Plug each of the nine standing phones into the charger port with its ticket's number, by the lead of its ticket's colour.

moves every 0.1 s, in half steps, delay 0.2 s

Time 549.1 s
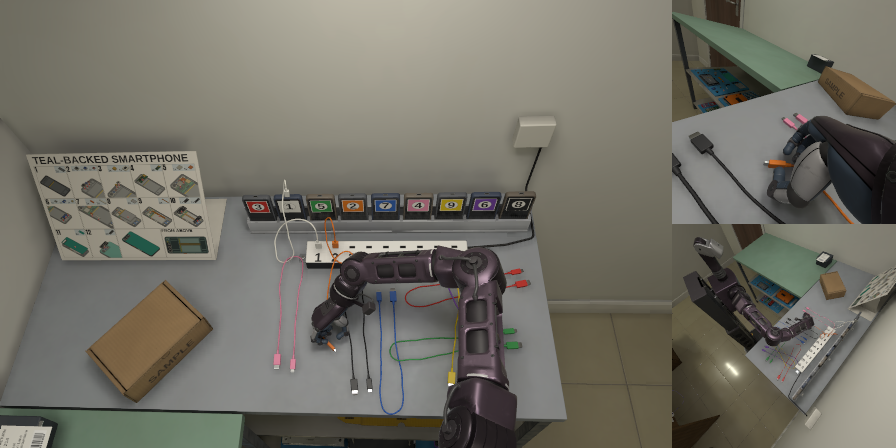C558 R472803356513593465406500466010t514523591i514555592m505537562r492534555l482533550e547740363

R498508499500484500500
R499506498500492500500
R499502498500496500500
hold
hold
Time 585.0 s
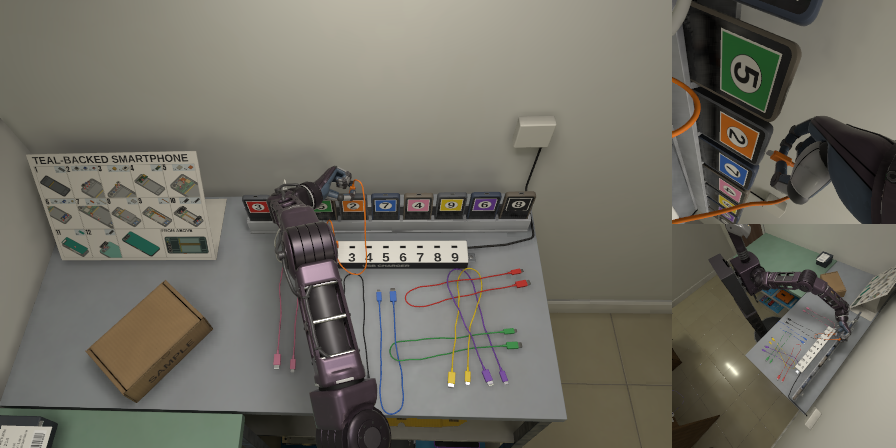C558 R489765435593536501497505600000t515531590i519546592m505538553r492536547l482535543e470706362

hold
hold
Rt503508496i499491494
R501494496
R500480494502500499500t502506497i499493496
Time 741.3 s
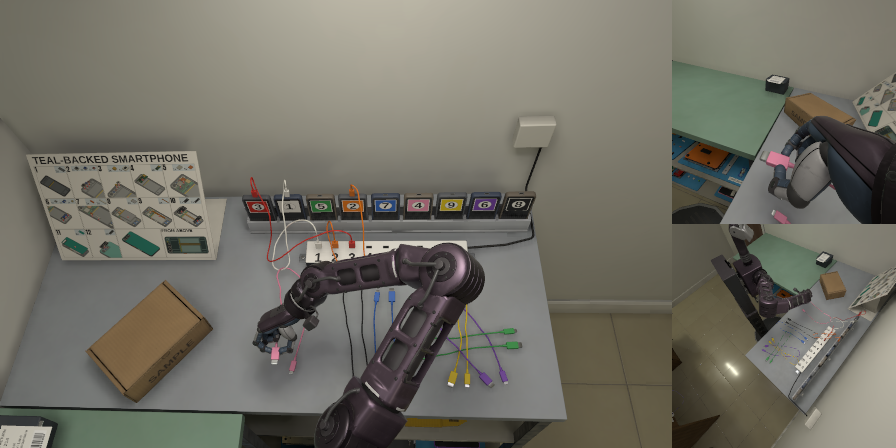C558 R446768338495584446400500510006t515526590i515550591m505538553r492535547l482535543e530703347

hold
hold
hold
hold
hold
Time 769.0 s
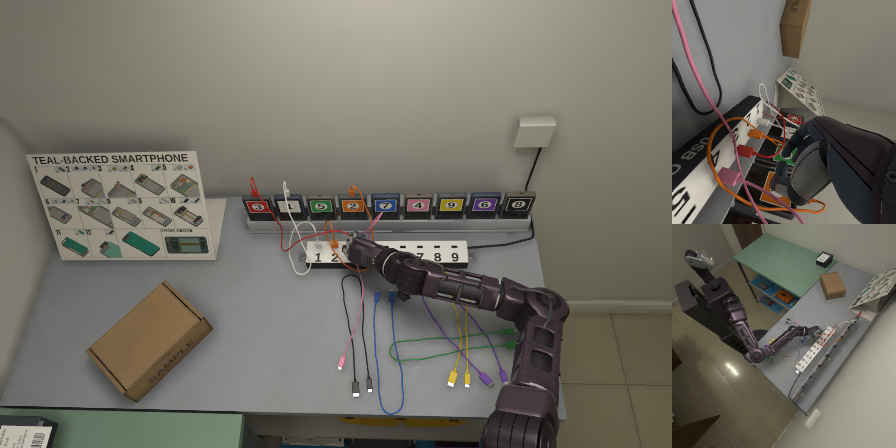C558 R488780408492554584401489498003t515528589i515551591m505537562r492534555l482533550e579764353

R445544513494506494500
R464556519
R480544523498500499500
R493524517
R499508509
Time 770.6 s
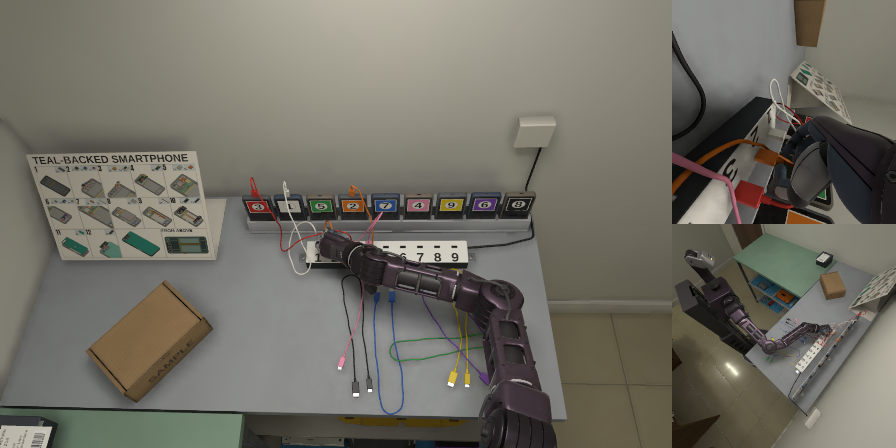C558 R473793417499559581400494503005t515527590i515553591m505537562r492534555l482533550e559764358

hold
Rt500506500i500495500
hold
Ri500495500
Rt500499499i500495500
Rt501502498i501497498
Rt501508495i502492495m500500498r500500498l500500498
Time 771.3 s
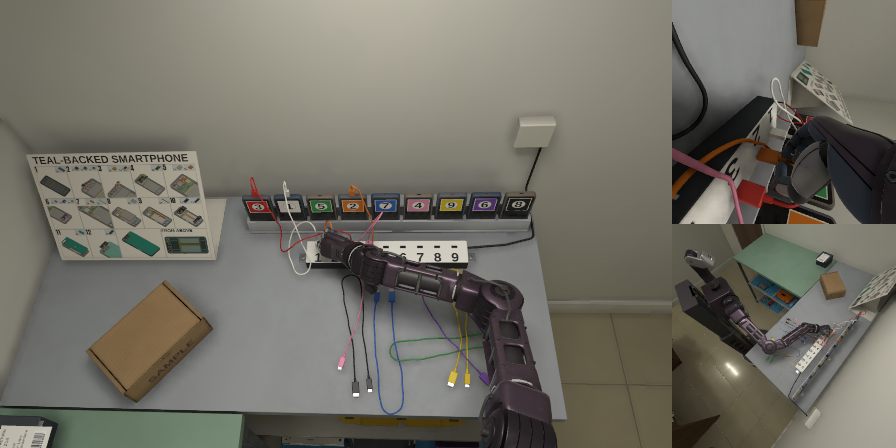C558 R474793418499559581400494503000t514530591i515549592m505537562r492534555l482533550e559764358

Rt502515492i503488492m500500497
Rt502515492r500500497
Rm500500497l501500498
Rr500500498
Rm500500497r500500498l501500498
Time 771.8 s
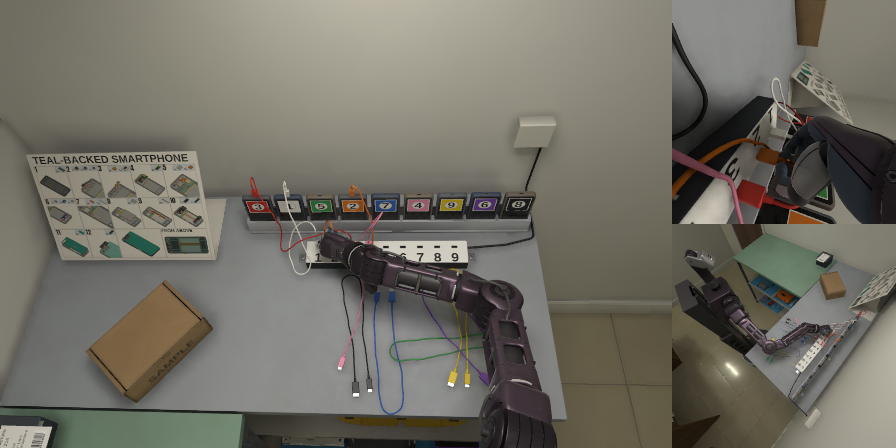C558 R474793418499559581400495503000t514529591i516547591m506537559r492534553l482533548e559764358

Rr500500498l500500498
R499500498
R499502498m500500498r500500498l500500498
R499504498
R500508500
R500512500m500501498r500501499l500501499
R500514500
R500516500
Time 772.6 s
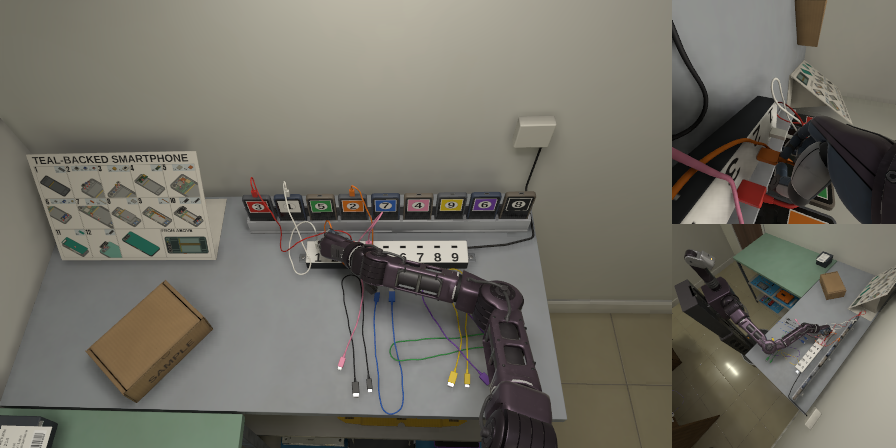C558 R474793418499559581400494503000t514529591i515547591m506537555r492534549l482533544e559765358

R501518502t503515492i503487492r499501499l500501499
R499520502
hold
hold
Rr500501499
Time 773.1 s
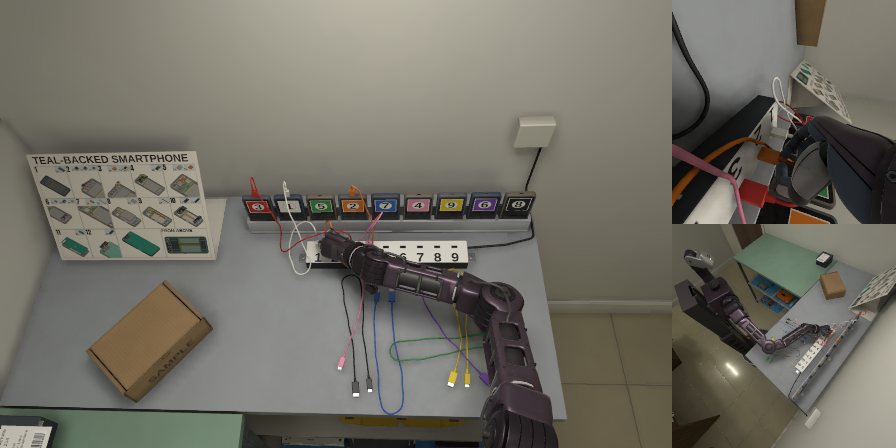C558 R474794418498558581400494503000t514529591i516547591m506538553r491535548l482535543e559765358

R498516501
R499506498
R499496498
R499494498
hold
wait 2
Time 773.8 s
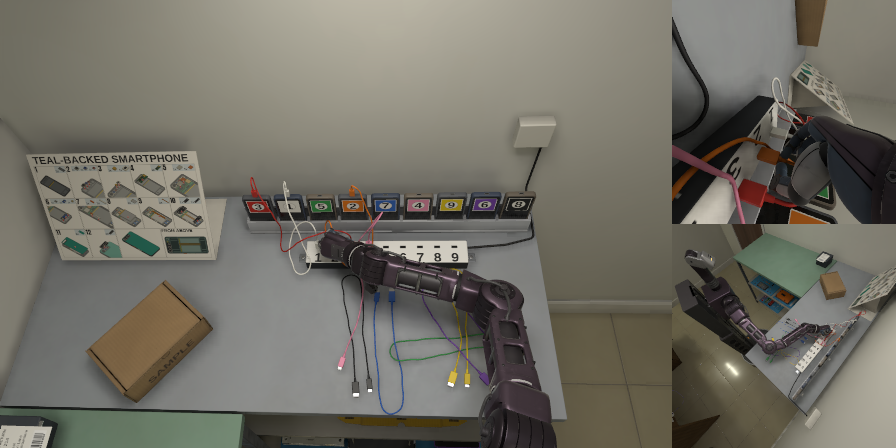C558 R474793418499559581400495503000t514529591i516547591m506538553r491536547l482535543e559764358

hold
R499494498
R499492498
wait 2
Rt501514492i502489493r500500501l500500501
Rt500506496i501497497m500499504r500499503l501499503
R501496498500500500500t499498499i499506499m500498507r500498507l501498506
Rt499491501i498511501m500500505r500499505l500499504
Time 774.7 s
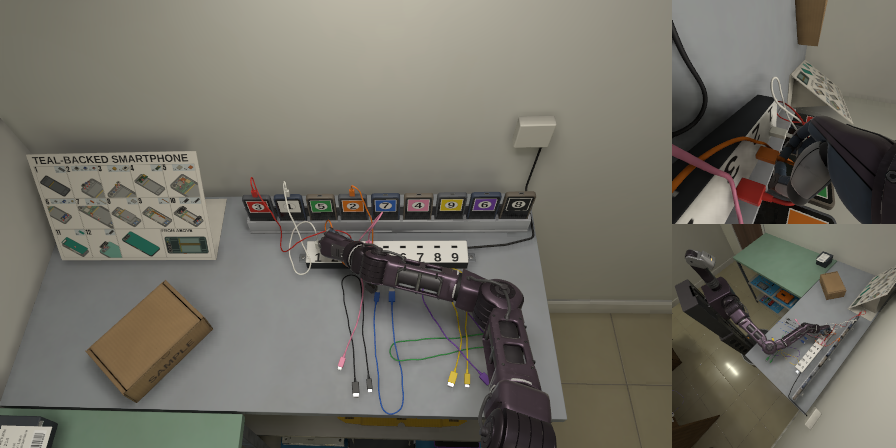C558 R474793418499559581400495503000t516531591i516545591m506538553r492536547l482535543e559764358

Rt499491501i498511501m500500505
Ri499505501m500500504r500500502l500500501
R499500498t500498500l500500501
Rt500499500i500499500r500500502l500500501
Rl500500501
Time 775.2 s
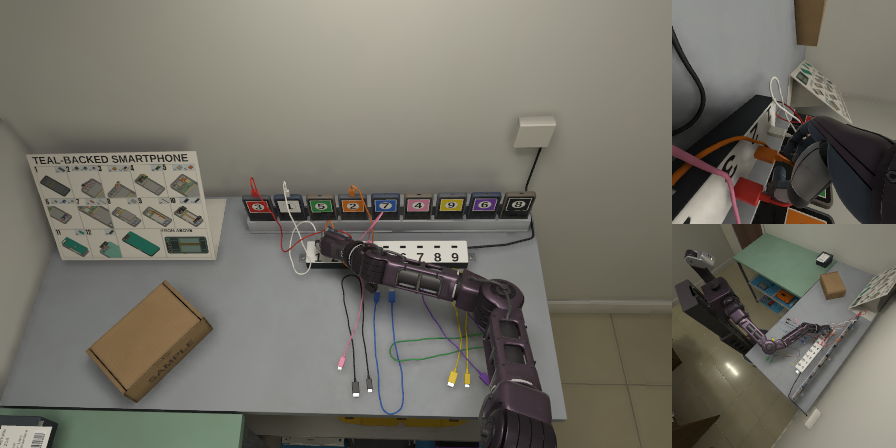C558 R474792418499559581400495503010t514524590i514556592m506536562r492534554l482533548e559764358

Rr500500501
hold
Rl501500501
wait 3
R501500498
R501502498
hold
Rt501498501
hold
hold
R502492485
R501480468498500501500
R500466439490494503500t501499500
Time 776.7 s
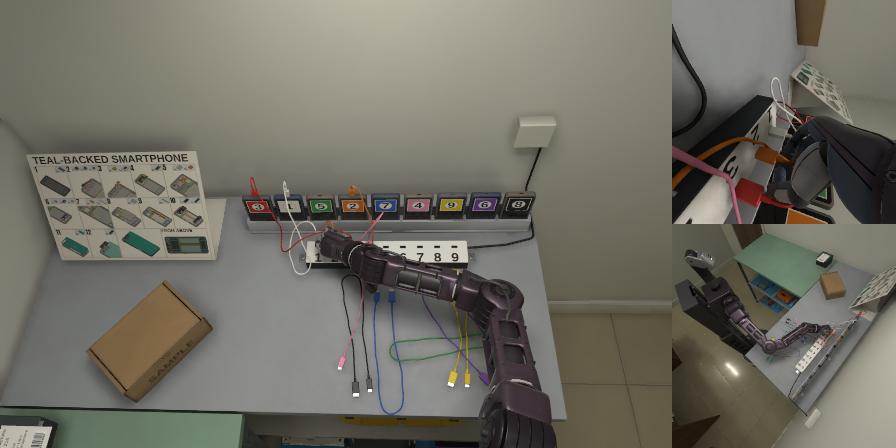C558 R474793418499559581400495503010t514524591i514555592m506536563r492534555l482533550e559764358

R499458415481488506500t500501500
R499460396467480508500
R501470389453476510500
R503490394445476511500
R506506402440480510500
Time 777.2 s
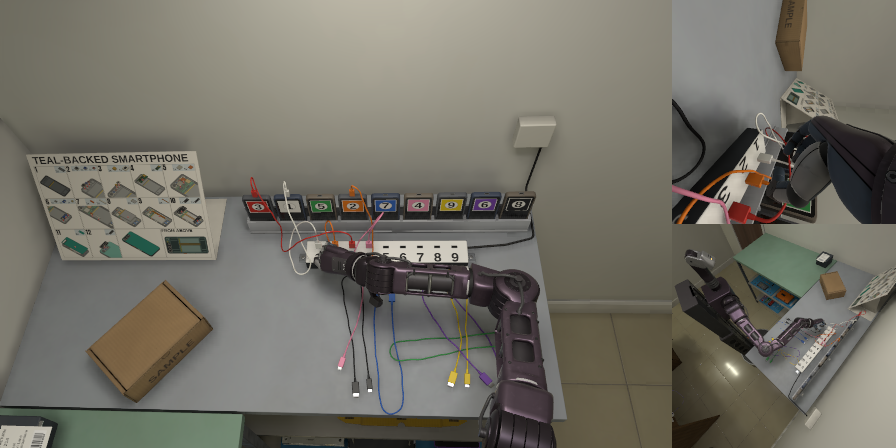C558 R474785400490571570401491495010t515523591i514555592m506536563r492534555l482533550e566757360

R508516412439488506500
R510520415437494505500
R512522417436500503500
R513524419437506500500
R511524419440512495500
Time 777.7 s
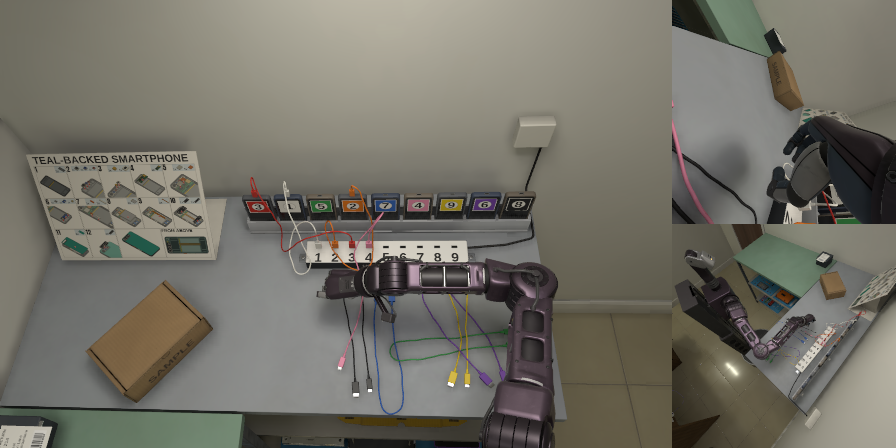C558 R475789376478594526402480491010t515523591i514555592m506536563r492534555l482533550e573750360

R511524421443518492500
R509524422444526488500
R510526424449530484500
R510532430457530482500
R507538441468528483500
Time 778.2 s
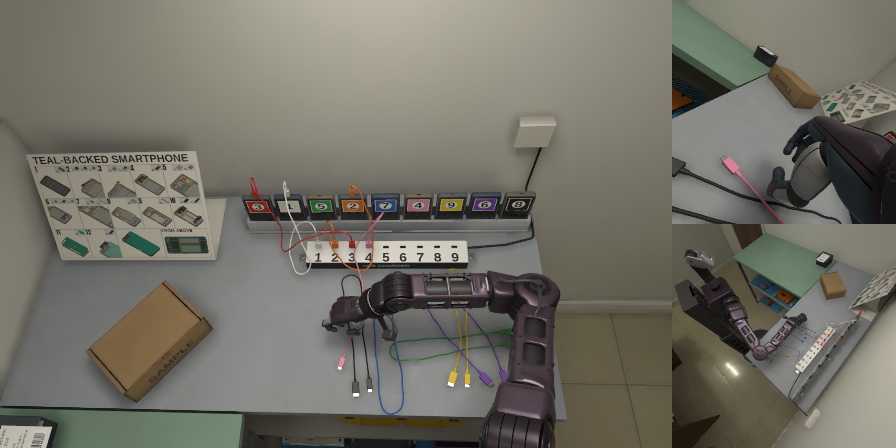C558 R478795356483597481402486515010t515523591i514555592m506536563r492534555l482533550e575757358

R505542463480518489500
R501540483
R500528494498502499500
hold
hold
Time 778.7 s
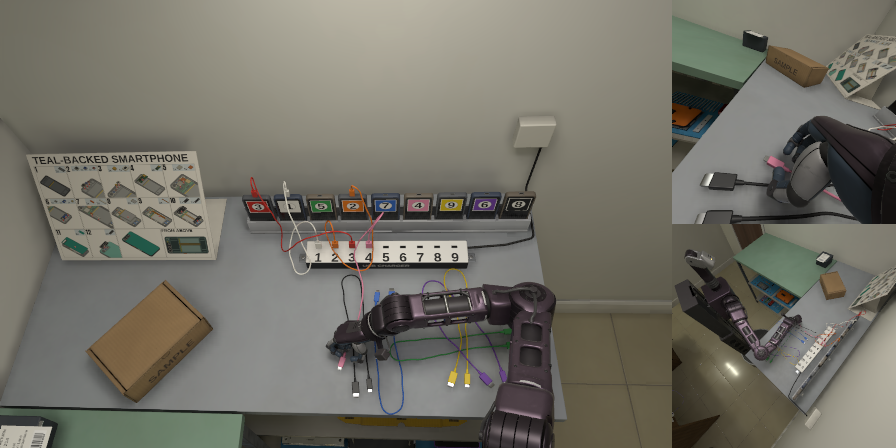C558 R480804345488593465405500532010t515523591i514555592m506536563r492534555l482533550e575762356

hold
hold
hold
R498500501
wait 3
R493508498
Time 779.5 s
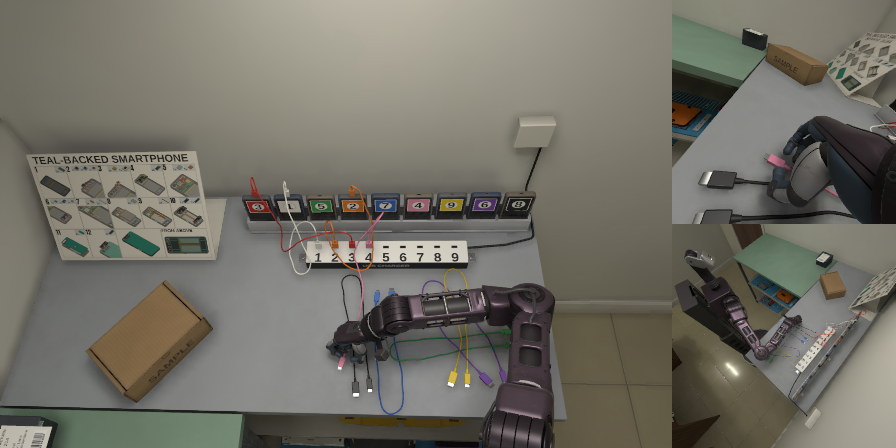C558 R480805346488593465405500532010t515523591i514555592m506536563r492534555l482533550e574763355

R487518500
R487526500
R492526500
R496524499
R498520499500502500500
R499512498
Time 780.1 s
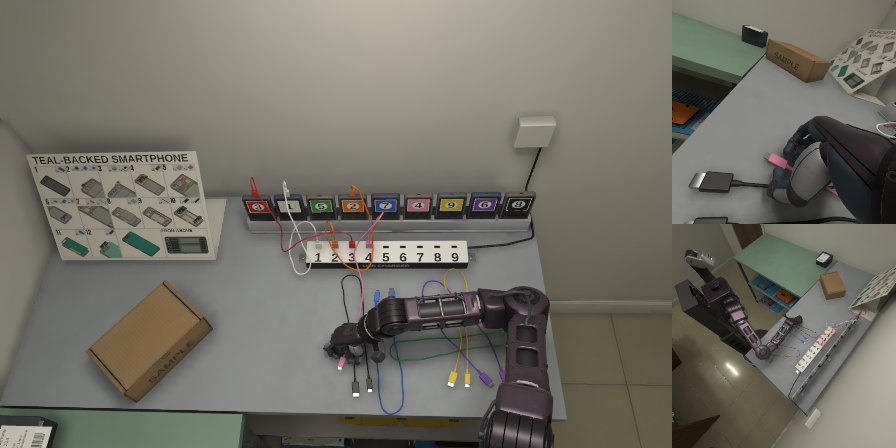C558 R478809346488593465405500532010t515523591i514555592m506536563r492534555l482533550e572766355

R501510498t499500500
hold
hold
Rt499504501i500496501
hold
Ri500496501
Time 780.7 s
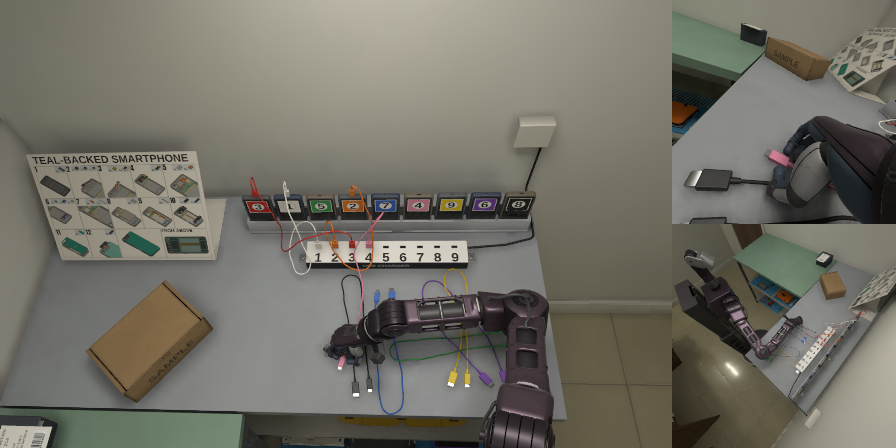C558 R478810346487593465406500533009t515524590i515555591m506536563r492534555l482533550e572767354

Ri500496501
Rt499502500i501496500
Rt499502500i501495500
Rt499502499i500497499m500500499
Rt500506498i501494497m500500498r500500497l500500498
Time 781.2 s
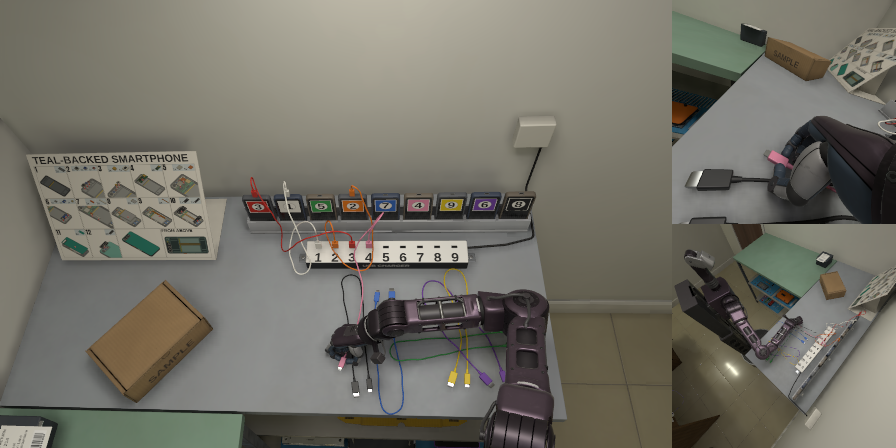C558 R478810346487593465406500533004t516527590i515550591m506536563r492534555l482533550e572767354

R499508498t500510496i502491495m500500497
R499502498
R499494498m500500497r500500498l501500498
R499482496t500510496i500491495m500500497r500500498
R499472496t500508497i499492496r500500498l500500498
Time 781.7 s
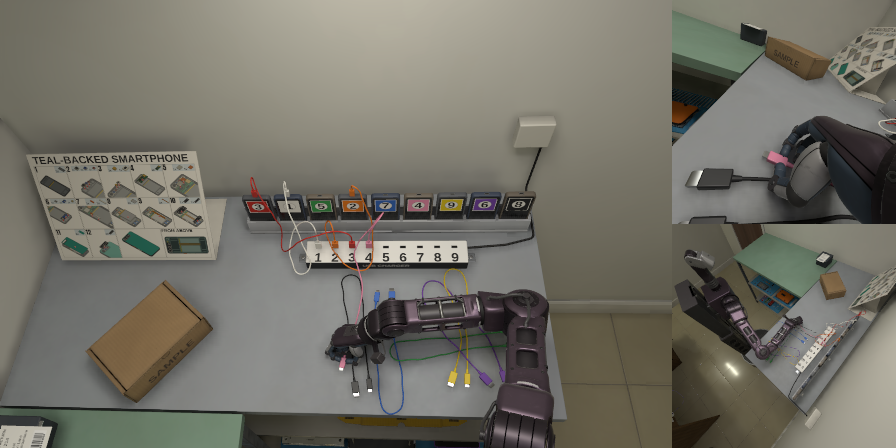C558 R478811346488593465406500533002t516527590i518548591m506536560r492534553l482533548e572767354

R499468496t500505498i498494497m500500497r500500498l500500498
R499472498t500504499i499495498r500500498
R499482498m500500497r500500498l500500498
Rm500501498r500501498l500501498
hold
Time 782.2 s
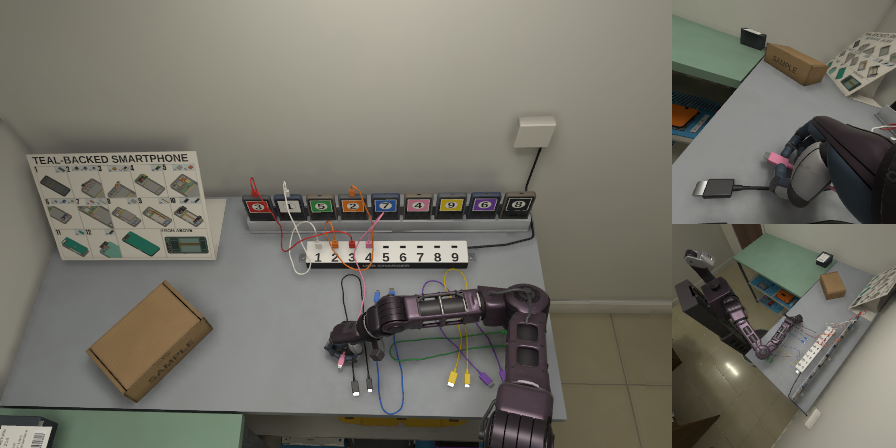C558 R478805346488593465406500533003t514527590i515548592m506536555r492534550l482533545e572764356

hold
R506486505504498501500
R513472515512498498500r499501499
R528458531524496497500
R542448548536496495500
R555440565546494494500
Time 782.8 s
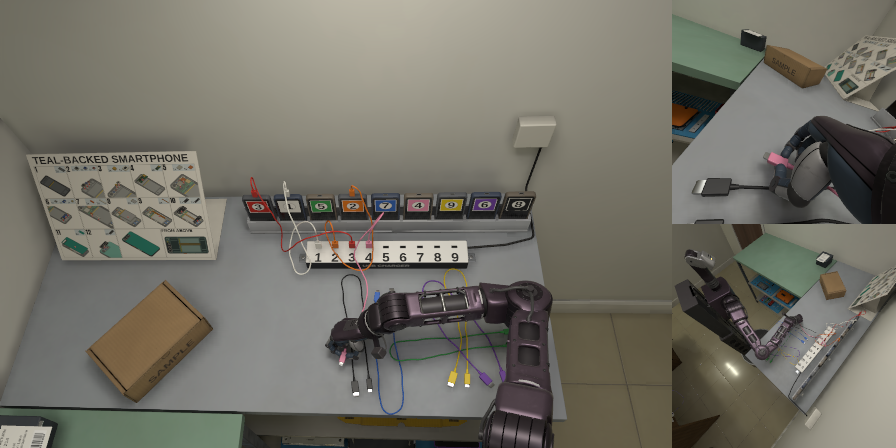C558 R479802347488594467405499532003t514527590i515548592m506537553r492535548l482534543e573761357

R563438575555492494500t501506497i501494497l500501500
R569438581558492493500t501507497i501493496
R571438583562492491500t501508497m500501499
R571438583562492491500t501509496i502492495
R569438581560492492500t501510495i502491494
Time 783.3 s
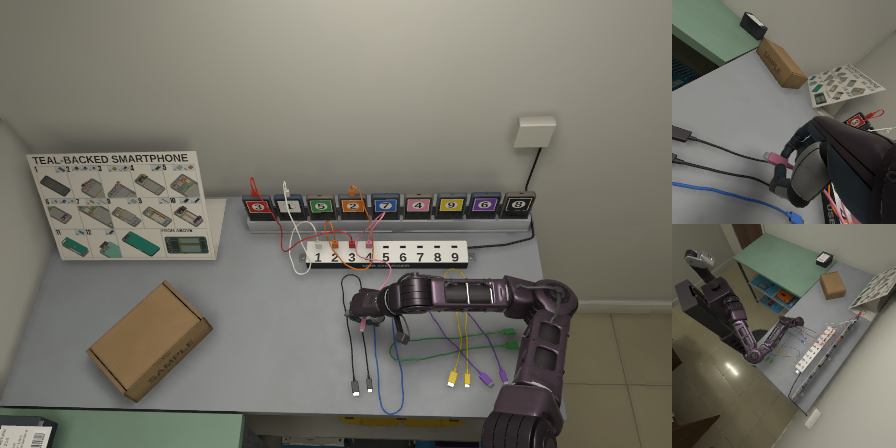C558 R492788364493600504404492525003t515527590i515548592m506537553r491535547l482535543e583758354

R569438583560492492500i502490494r500501499
R570438585560492492500
R571440583560494492500
R569440583560494492500e538508467
R563446589560494492500e533504471
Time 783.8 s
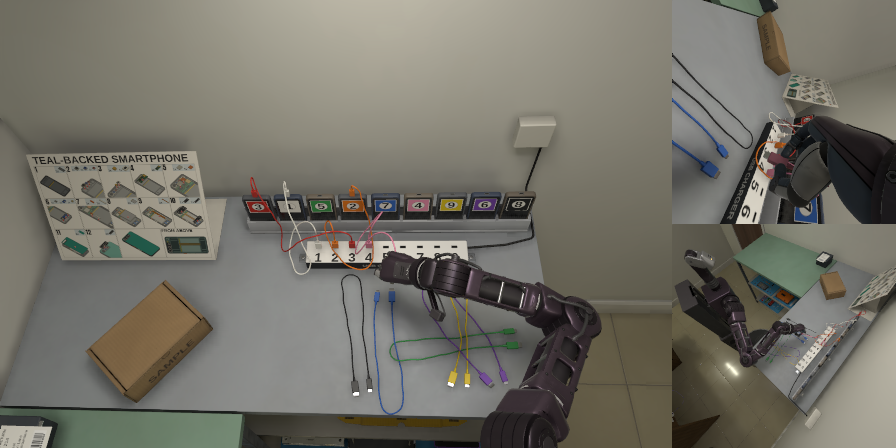C558 R509773386496586551402488513003t515527590i515548592m506538553r491536547l482535543e593762346

R555454598558492493500
R535476613550494493500
R515496623542494495500
R502508621534496496500
R499512607526498496500
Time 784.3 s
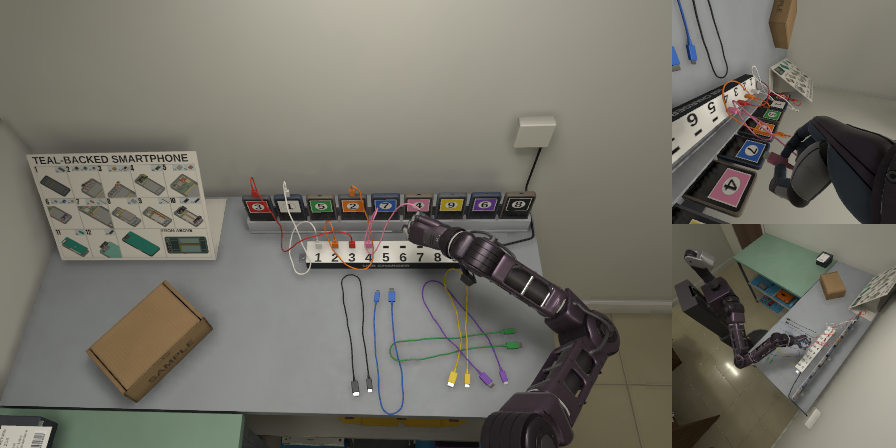C558 R524760410496553585400490502003t515527590i515548592m506538553r491536547l482535543e599763341

R499510578516498497500
R497508551
R497504524502500501500
Rt500507496i501493496l500500499
Rt500505498i501495498
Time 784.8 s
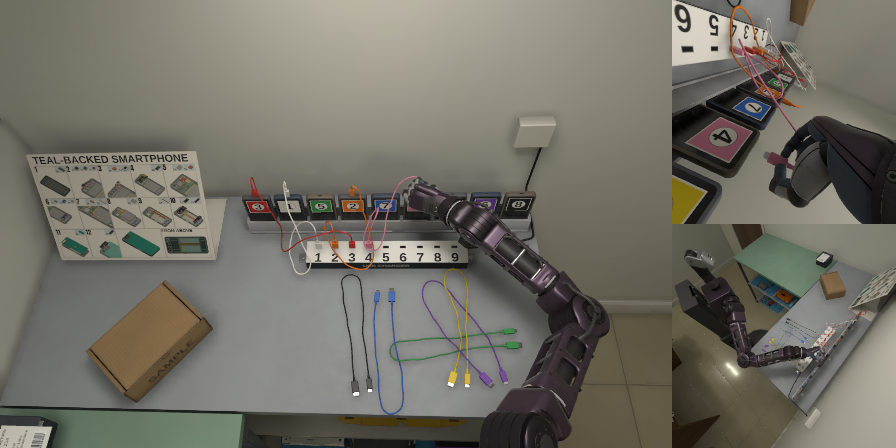C558 R525762434495536593400493498003t515527590i515548592m506538553r491536547l482535543e595758347

hold
Rr500500501l501500501
Rm500499501
hold
R497500497
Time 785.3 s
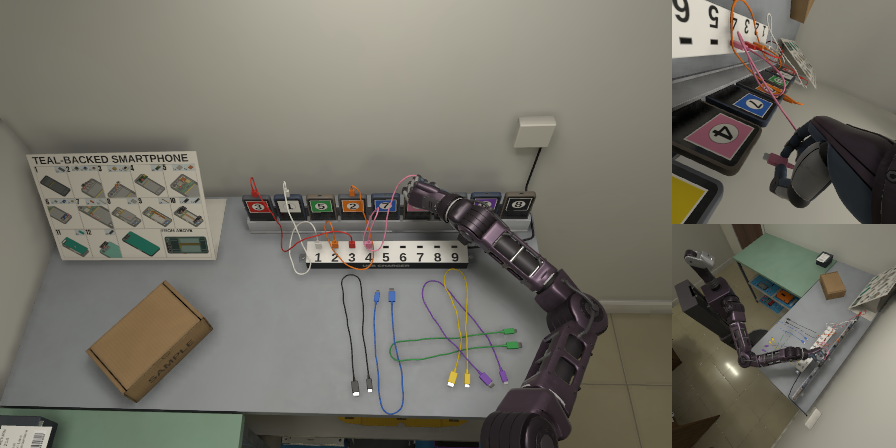C558 R525762435495536593400492498003t514527590i516548592m506538553r491536547l481535543e594758348

hold
R497500497
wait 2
R499500496501500502500
R499502496500500506500
R499506496500500508500
R499510496501500510500
R499512496
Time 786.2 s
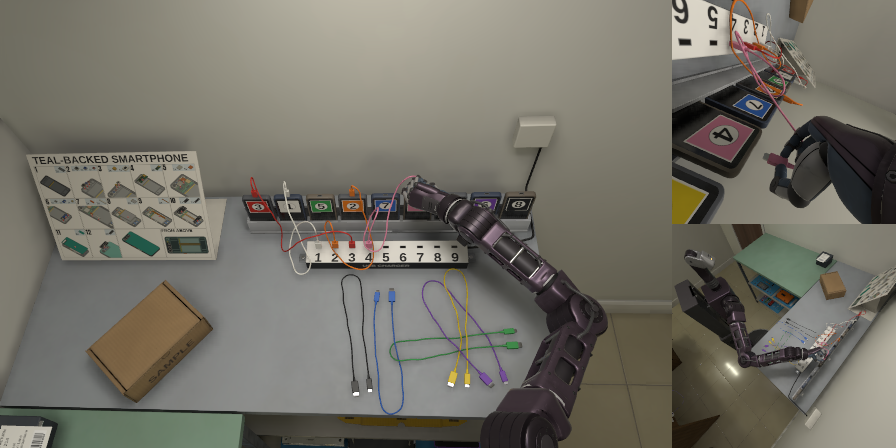C558 R525762435495536593400491498003t514527590i516548592m506537553r491536548l482535543e594759347

R499514496
hold
R499504498
hold
hold
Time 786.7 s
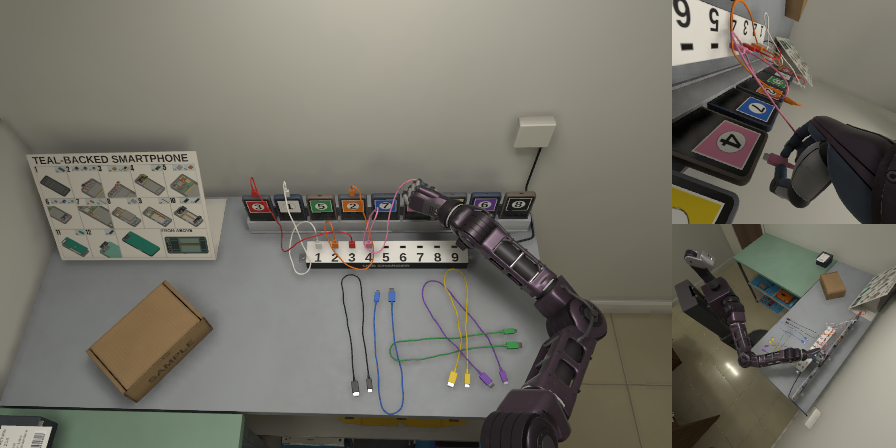C558 R525765435493535593401486498003t514527590i516548592m506537553r491536548l482535543e594761346

hold
R498502499
R498504499502500501500
R498506499
R498506499
hold
Rt503505498i501495497
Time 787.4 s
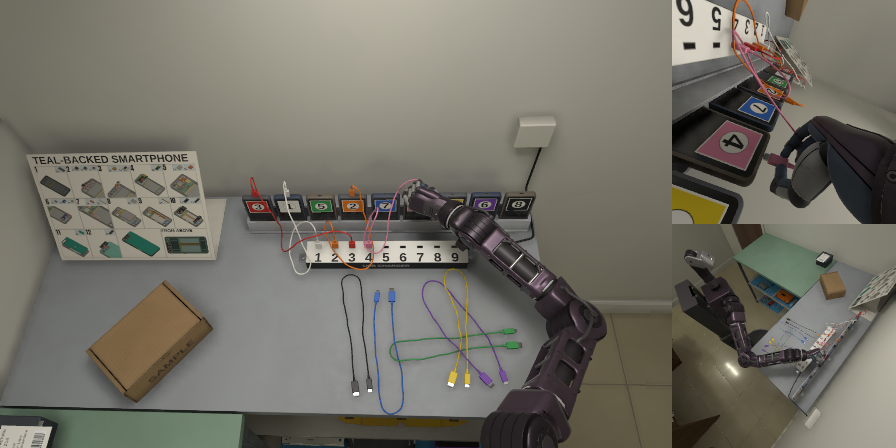C558 R525766435493534594401485498003t514527590i516548592m506537553r491536548l482535543e594762346

Rt503506498i501494496
Rt503507497i501493495m500501499r500500499
Rt502508496i501492495l500500499
Rt502510496i502491495
Ri502490495
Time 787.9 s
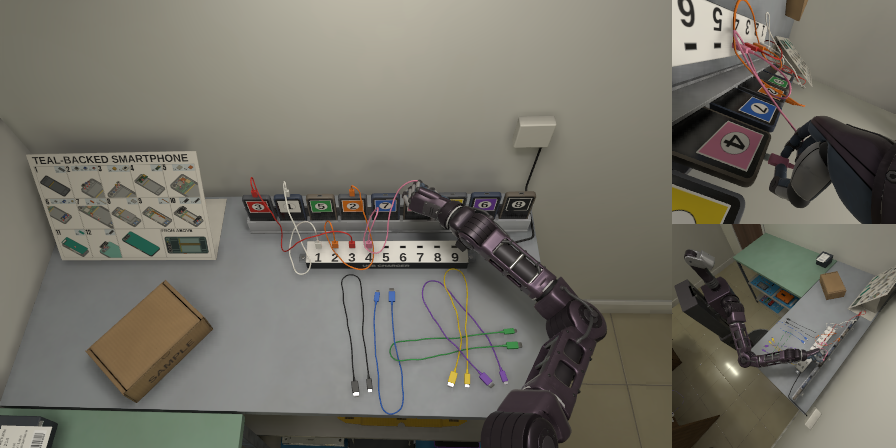C558 R525766435493534594401485498003t514527590i515548592m506538553r491536547l482535543e594762346

Rt503518490i503483488m500499501r500500501l500499501
R498502501t505527481i505476478
Rt506530476i507473473
R498506501t506531474i507473472
R498510499m500501499r500500499l500501499
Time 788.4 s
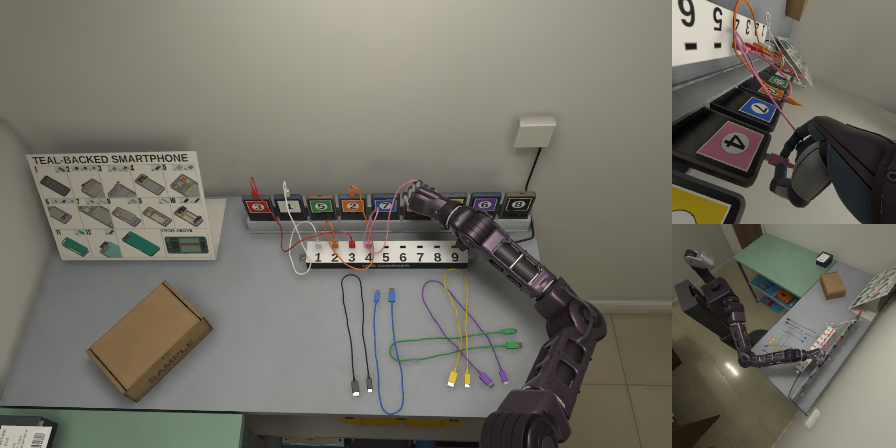C558 R525766435493534594401486498003t514528590i516548592m506537553r491536548l481535544e594762346

R499512498t506529475i508471471
R498512499t507526478i509469470
hold
hold
R496508501496504493500
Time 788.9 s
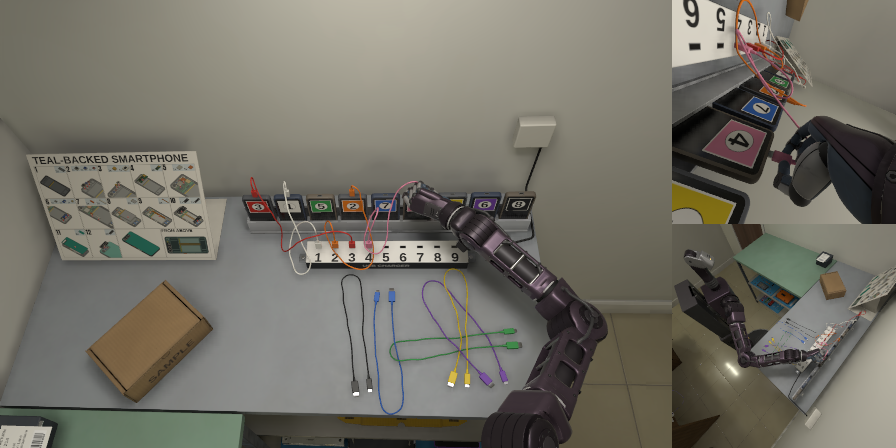C558 R526767435493533594401485498000t513532589i515551592m506538553r491536547l481535543e594762346

R498506501494508487500
R498506501494508487500
R499506502494506494500
R500510500497498509500
R502510499498492521500
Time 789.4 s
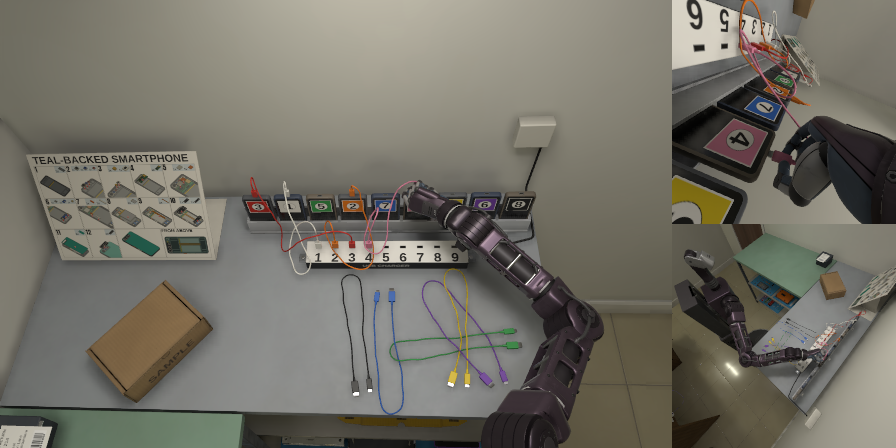C558 R526767435499536593400491502000t513532589i515551592m506538553r491536547l481535543e593763346

R502510499500494513500
R496510501500500494500
R492510500500504481500
R492508500498504480500
R496510499498502492500
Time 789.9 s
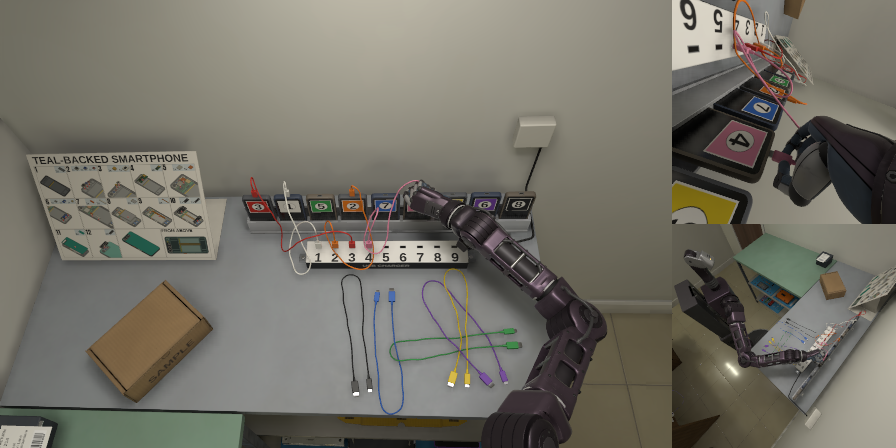C558 R526767435495537593401486500000t513532589i515551591m506538553r491536547l481535543e594762346

R498510501500500506500
R500510500499498511500
hold
hold
hold
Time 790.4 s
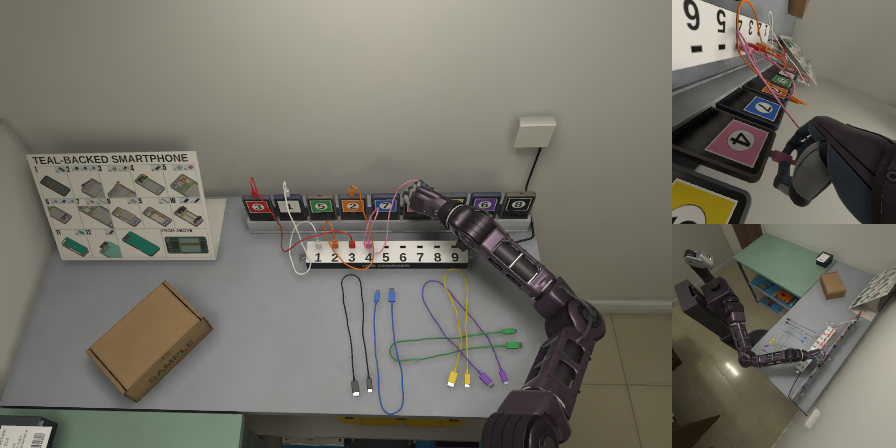C558 R526767435495537593401487500000t513532589i515551591m506538553r491536547l481535543e593762346

R496510499500508492500
R496510499498516488500
R496508499499518496500t508526480i509470472
R500510500499514509500
R502510499498512515500
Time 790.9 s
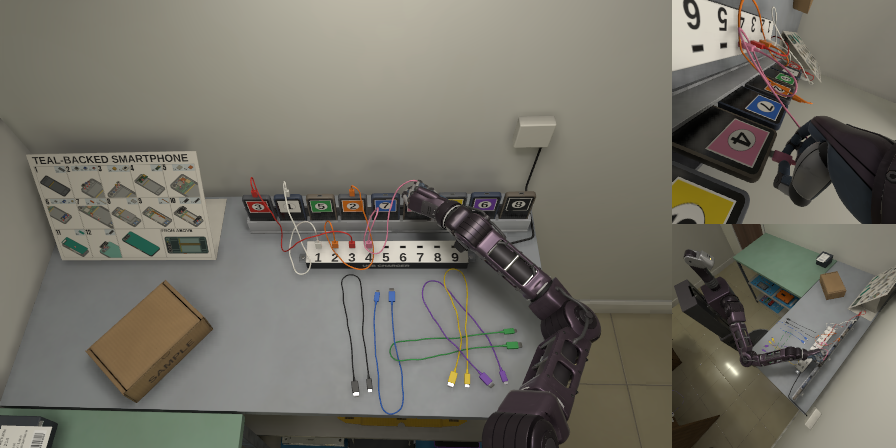C558 R526768435502538593401491506000t513532589i515551591m506538553r491536547l481535543e592764346

R502510499498510515500
R498508501499508502500
R496508499496506489500
R494508500495506478500
R494508500497506478500
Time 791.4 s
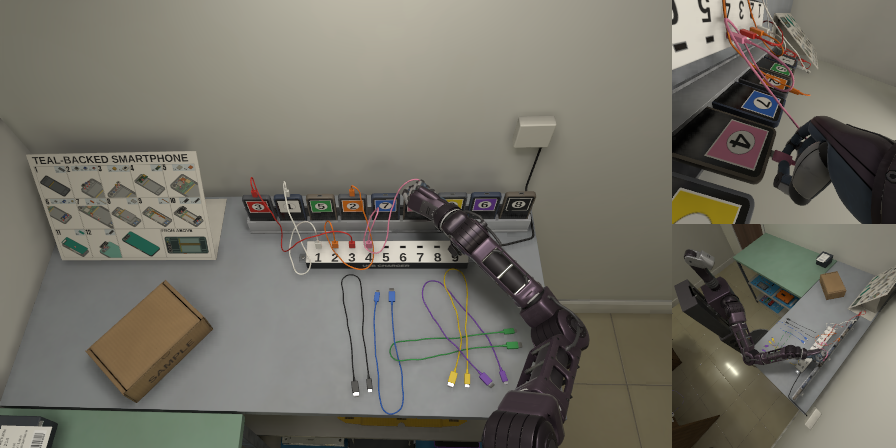C558 R526768435507539592403483515000t513533589i515551591m506538553r491536547l481535543e588771345

R496508499500500492500
R500510500502494508500
R504510499504490520500
R504510499504492520500
R500510500501496504500
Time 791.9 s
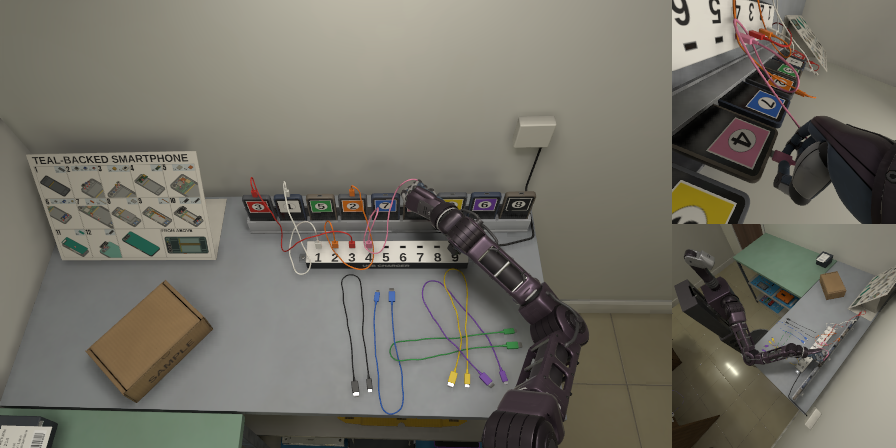C558 R526768435509538592402489514000t513533589i515551591m506538553r491536547l481535543e588769346

R496510499498500488500
R494510500498502486500
R496510499500502492500
hold
R498510501
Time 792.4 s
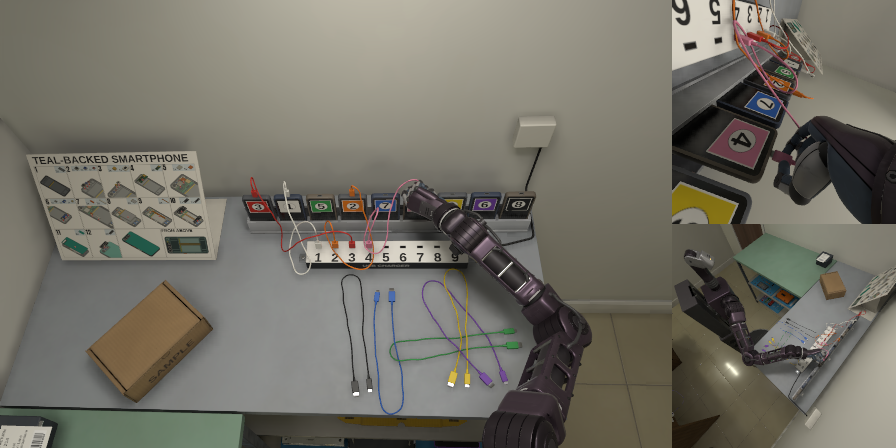C558 R526768435507537593402488512000t513533589i515551591m506538553r491536547l481535543e589769345

hold
R496510499498504494500
R494512500502508485500
R496512499502512487500
R498512499504512501500
R501512498505510517500
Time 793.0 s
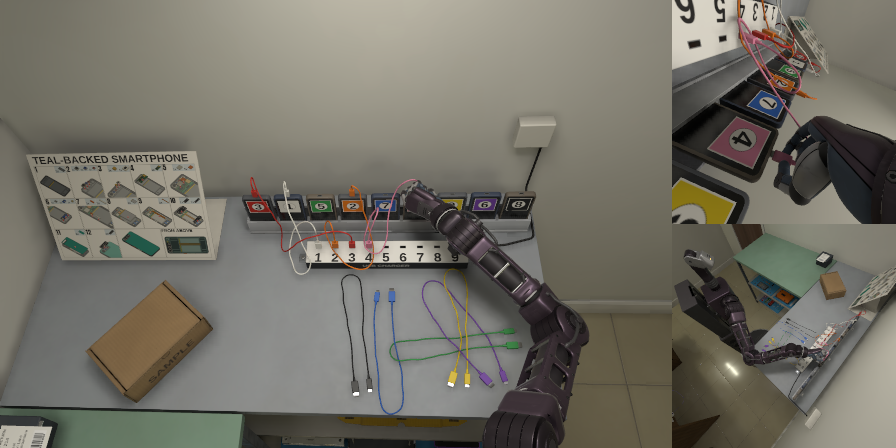C558 R526768435512535593401493515000t513533589i515551591m506538553r491536547l481535543e588769346

R504512499505508524500
R502512499503506516500
R496512501501506496500
R494512500496504480500
R492512500494504475500
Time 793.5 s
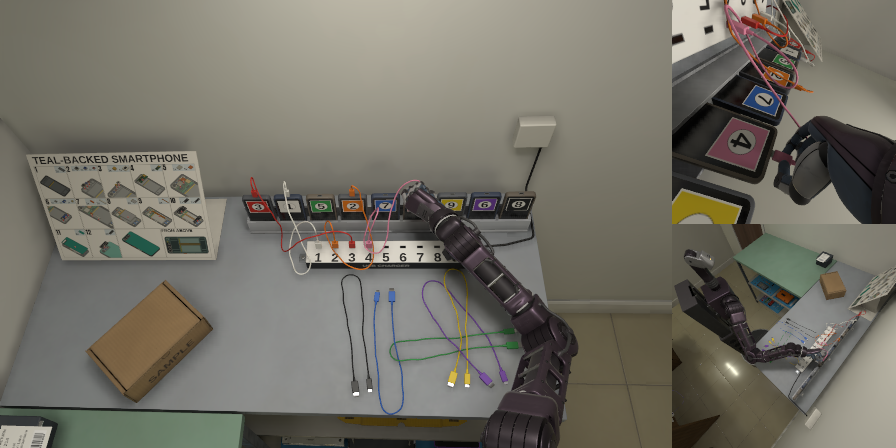C558 R527768435515533593404482522000t513533589i515551591m506538553r491536547l481535543e585776343

R494512502493502483500t509525479
R499512502494498502500
R502510501493494517500
R504508501493492525500
R502508499496494514500
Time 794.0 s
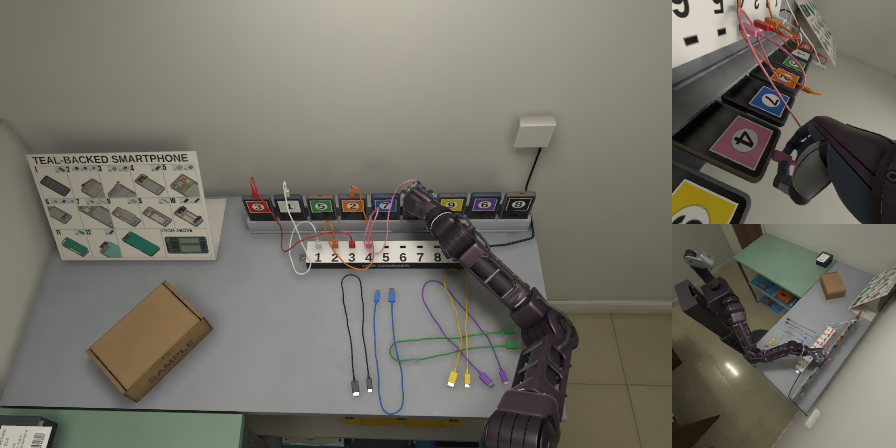C558 R526768435518535592403491523000t513532589i515551591m506538553r491536547l481535543e584773346

R498508499502496493500i509470474
R496508499505498482500
Ri509470472
hold
hold
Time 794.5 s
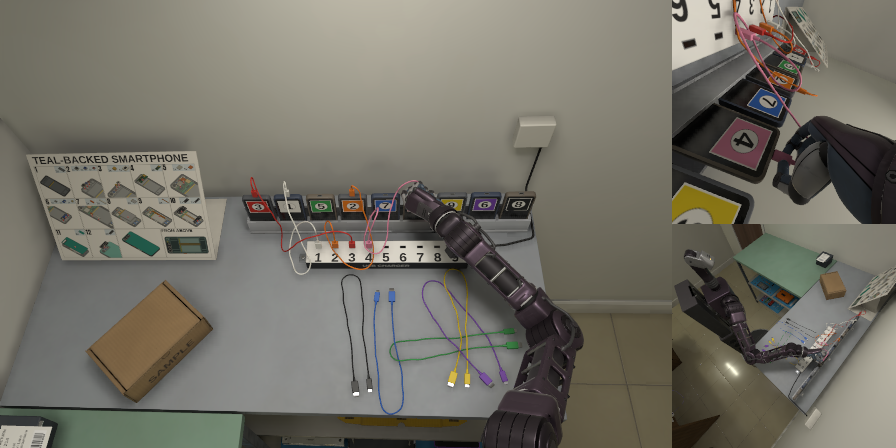C558 R526768435513536592403488519000t514532589i515551591m506538553r491536547l481535543e586772345

R498502499
R498498499
R498496499
hold
hold
hold
